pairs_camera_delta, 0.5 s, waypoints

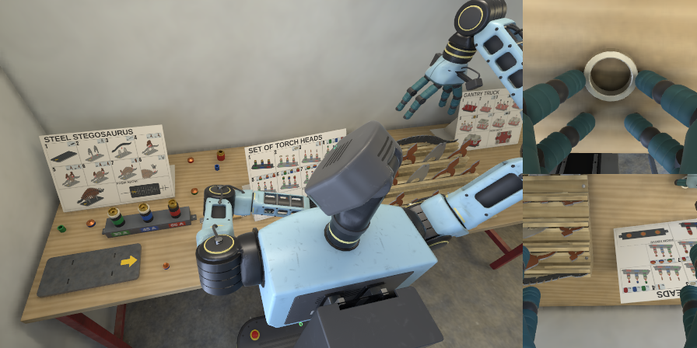R 435 -174 719, -5 68 73, -98 12 -18, 112, tips 19 -66 131, 19 66 131, -19 66 131, -19 -66 131. L 166 258 1007, -5 68 73, 98 -13 18, 35, tips 19 26 131, 19 -25 131, -19 -19 129, -19 20 129. Base. Camera 922, 5 -68 -74

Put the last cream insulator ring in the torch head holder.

R: position x=+0 y=+0 z=+0 | L: position x=-41 y=-58 z=-52 rotation rx=+0.2 ry=-0.3 rz=-0.3 grip=-14 thumb thumb_x=+0 thumb_y=-4 thumb_z=-1 index index_x=+0 index_y=+6 index_z=-1 middle middle_x=+0 middle_y=+0 middle_z=+0 ring ring_x=+0 ring_y=+0 ring_z=+0 | base forward=+0 left=+0 turn_left=+0.0
